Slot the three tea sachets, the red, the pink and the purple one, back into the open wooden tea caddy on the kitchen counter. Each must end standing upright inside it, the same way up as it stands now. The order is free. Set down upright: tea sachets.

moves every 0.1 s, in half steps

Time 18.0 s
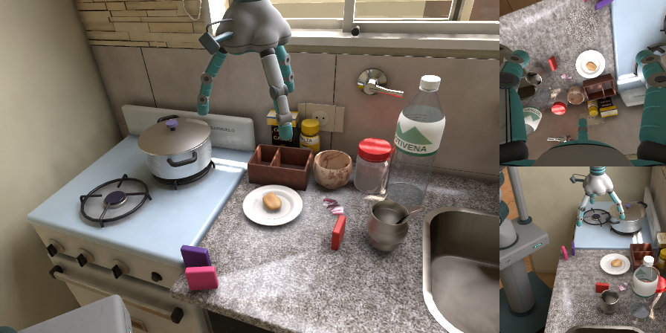C534 R497570394500600500460500592185t500394679i591553679m409553679e432505309

Rt500501500i499500500m501500500
R496500495t500512500i490494500m510494500
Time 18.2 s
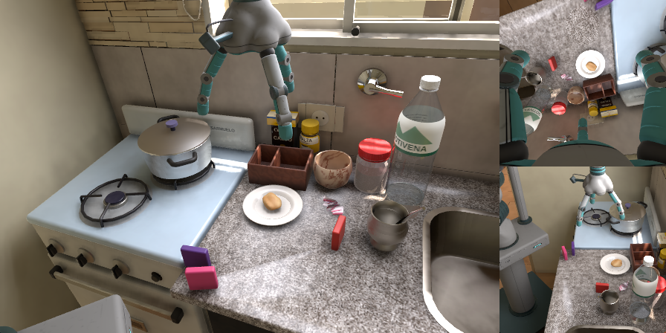C534 R497570394500600500460500592185t500395679i590552679m410552679e432505309

R488502489
R478504480500502500500t500510499i491495499m509495499
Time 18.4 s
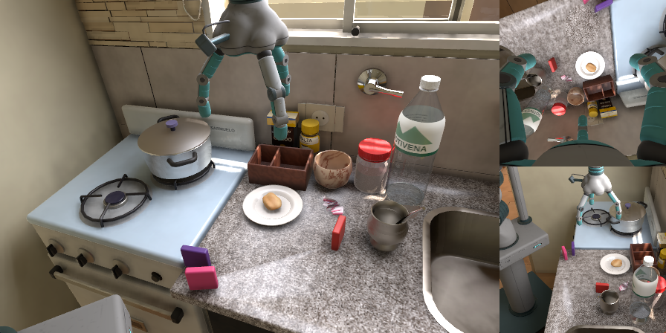C534 R495570392500600500460500592169t500406679i582547679m418547679e431504308

R472506472t500507499i491495499m509495499
R463508464500506500500t500506500i490494500m510494500
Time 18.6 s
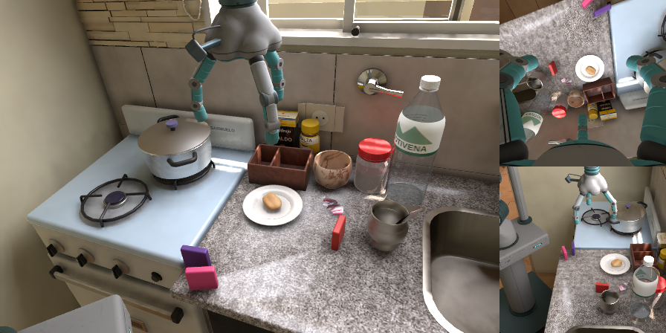C534 R491571389500600500462500592158t500410679i576544679m424544679e428503304

R454510458500508500500t500506500i490494500m510494500
R451510453500510500500t500506500i489494500m511494500
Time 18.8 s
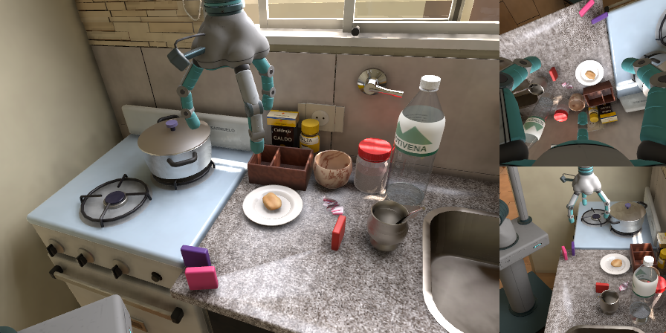C534 R486572384500600500465500594146t500414679i570540679m430540679e425502298

R449514449498512501500t500507500i490494500m510494500
R449520449498512501500t500508500i490494500m510494500
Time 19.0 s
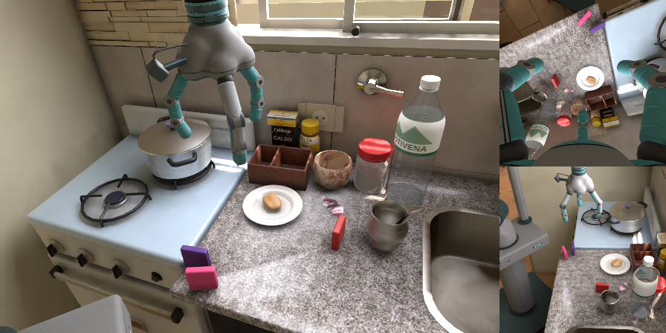C534 R480574378501600500470500595133t500418679i564537679m436537679e421501291

R450524451501512502500t500509500i490494500m511494500
R451526453501512502500t500509500i490494500m510494500
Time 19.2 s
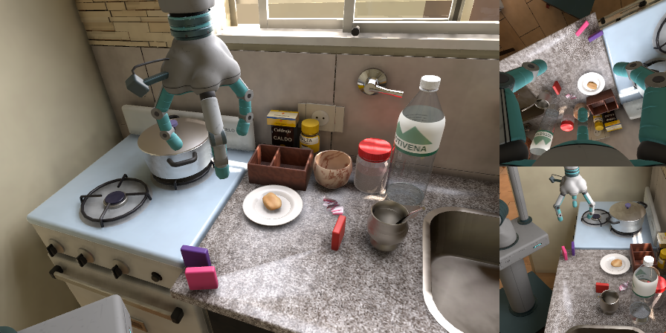C534 R475577373500600501474499597119t500424679i558533679m443533679e418500284

R453532454498510501500t500509500i490494500m510494500
R456540458498510501500t500509500i490494500m510494500
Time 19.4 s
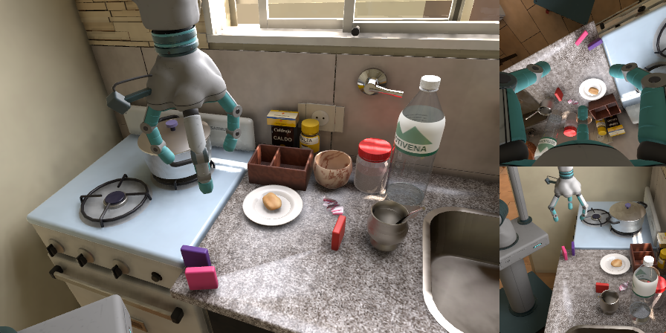C534 R470581368500600500478500598106t500430679i552530679m449530679e416501278

R460546461500512500500t500509500i490494500m510494500
R465552465500512500500t500512500i490494500m510494500
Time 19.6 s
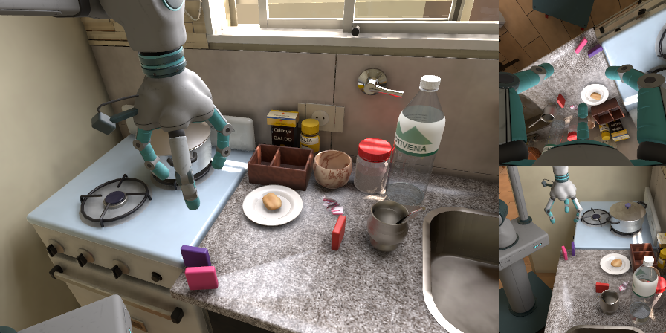C534 R465587364501600500483500599093t500436679i546526679m455526679e414502272

R472558472499512503500t500512500i489494500m510494500
R478566480499512503500t500512500i489494500m511494500
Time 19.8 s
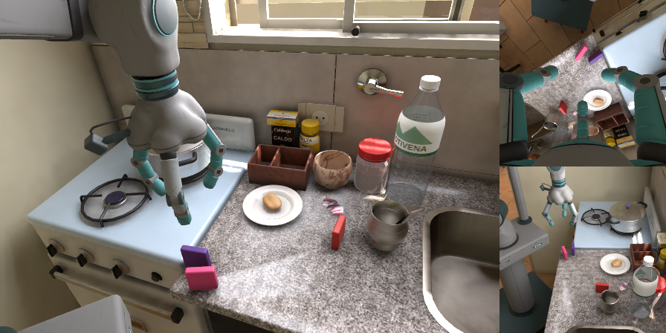C534 R463593361500600500487500599078t500444679i539523679m461523679e413502269

R487570487500512500500t500512500i489494500m511494500
R494572494500510500500t500512500i489494500m511494500
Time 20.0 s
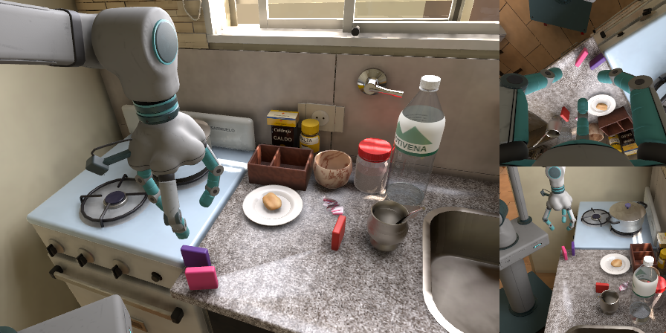C534 R461601360500600500492500600063t500452679i533519679m467519679e413503269

R497572499500510500500t500512500i495497500m505497500
R500570500500510500500t500512500i495497500m505497500
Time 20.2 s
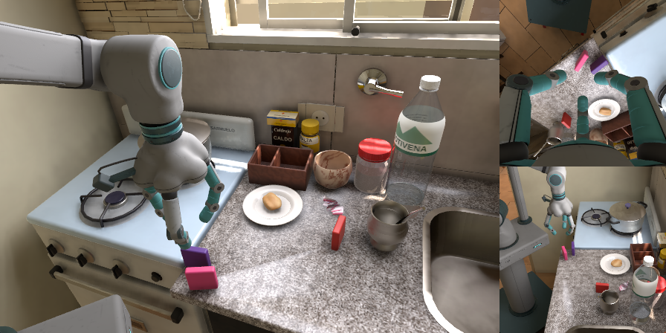C534 R461610360500600499496501600052t500459679i529517679m471517679e414503271

R500564500502510499500t500512500m503498500
R500558500t500502499i495497498m505497498
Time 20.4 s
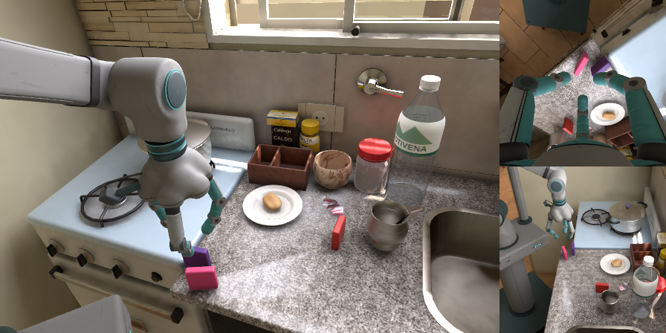C534 R461617360500600500499500600044t500467679i527516679m473515679e415503273

R500550500500502500500t500508497i486492494m514492494
R500542500500502500500t500503499i496498498m504498498
